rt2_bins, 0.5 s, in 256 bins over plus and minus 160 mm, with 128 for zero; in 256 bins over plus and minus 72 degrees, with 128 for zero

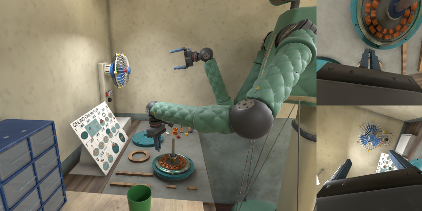R 701 2 1346, 98 11 -17, -10 -42 -90, 110. L 685 397 911, -10 2 -99, 27 96 -1, 6. Base. Camera 401 1270 1403, 30 -92 -27, -95 -31 0

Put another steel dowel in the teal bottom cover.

0 128 128 128 128 128 128 0 130 143 122 128 128 126 254 128 128 128
